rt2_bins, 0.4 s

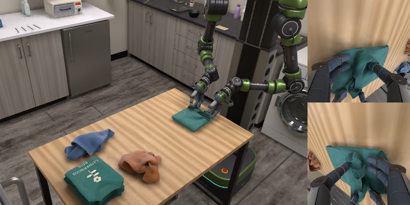R 404 -57 864, 57 12 -81, -82 4 -57, 37, tips 0 -28 146, 12 26 147, -12 27 147. L 404 67 863, 57 -10 -81, 82 6 57, 36, tips 0 27 145, 12 -26 147, -12 -26 147. Base. Camera 1634 789 1851, -60 -58 -56, -72 70 5

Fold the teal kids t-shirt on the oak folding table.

0 124 128 133 127 131 128 181 128 128 128 128 128 128 128 128 128 125 128 132 128 130 128 181 128 128 128 128 128 128 128 128 128 128 128 128
